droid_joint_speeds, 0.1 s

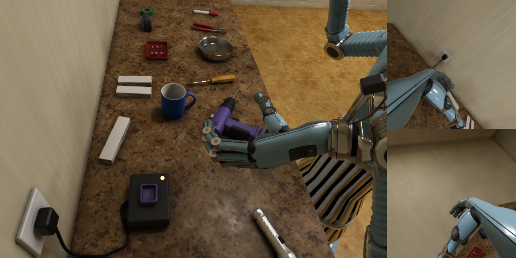R joints 42 36 2 134 -134 59 -91, 508 -39 374, 11 98 -18, 95 -5 30, 108, tips 16 23 126, 25 155 127, 7 155 127, -11 156 122, -28 156 103. L joints -28 49 93 135 82 -84 111, 274 510 312, 87 -47 -13, -39 -84 39, 87, tips 16 -35 129, 25 -139 127, 6 -139 127, -11 -139 122, -27 -140 107. Torso joints 383. Camera 136 834 655, 37 -54 -75, -77 -64 8

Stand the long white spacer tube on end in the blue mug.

[0.00, 0.00, 0.00, 0.00, 0.00, 0.00, 0.00, 0.00, 0.000, 0.000, 0.000, 0.000, 0.000, 0.000, 0.000, 0.000, 0.000, 0.000, 0.000, 0.000, 0.000, 0.000, 0.000, 0.19, 0.39, -0.87, -0.42, -0.17, 0.33, -0.40, 0.36, 0.000, 0.000, 0.000, 0.000, 0.040, 0.001, 0.000, 0.039, 0.000, 0.000, 0.040, 0.000, 0.001, 0.036, -0.001, 0.000]
